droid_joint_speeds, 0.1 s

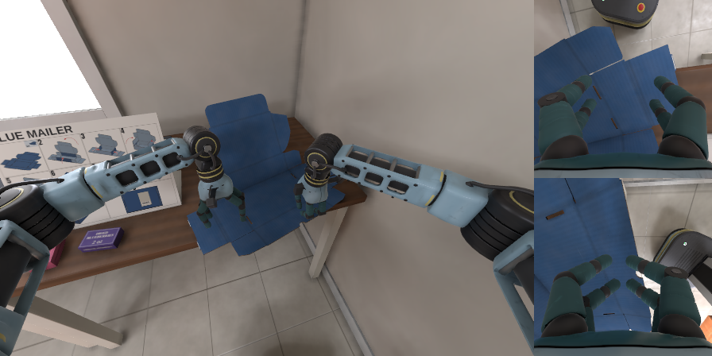R joints 84 28 -88 87 -100 84 38, 531 -85 834, 11 3 -99, -93 -36 -11, 16, tips 19 -21 128, 19 11 126, -19 12 126, -19 -12 126. L joints 78 41 -78 94 -87 94 155, 472 147 853, -15 -14 -98, -22 97 -10, 79, tips 18 48 131, 19 -48 132, -19 -47 132, -19 47 131. Torso joints 603. Base. Head 4 42. Camera 138 8 1310, 74 5 -67, 7 -100 0

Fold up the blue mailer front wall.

[-0.31, 1.01, -0.17, 1.35, -1.39, -1.02, 0.64, 0.61, 0.000, 0.000, 0.000, 0.000, 0.000, 0.000, 0.000, 0.000, 0.000, 0.000, 0.000, 0.000, 0.19, -0.90, -0.22, -1.27, -0.33, -0.06, -0.27, 0.29, 0.000, 0.000, 0.000, 0.000, 0.000, 0.000, 0.000, 0.000, 0.000, 0.000, 0.000, 0.000, -0.002, 0.000, 0.000, 0.00, 0.00, 0.00]
